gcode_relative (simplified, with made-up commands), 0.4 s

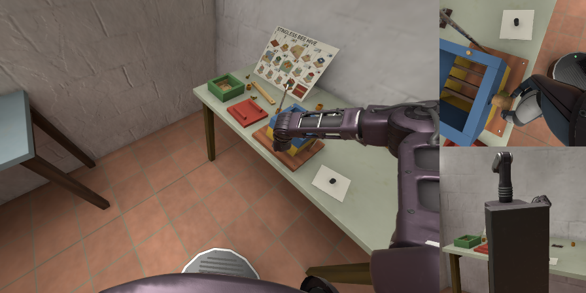R 588 -198 112, 82 9 -57, -49 -42 -77, 14, tips 15 21 104, 14 58 105, 6 38 52, -8 36 47, -18 35 43. Base. Camera 126 4 639, 60 5 -80, 8 -100 0

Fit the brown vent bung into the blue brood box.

G91 G1 X5.7 Y-0.4 Z0.2 A0.1 B0.1 C1.2 S0.0
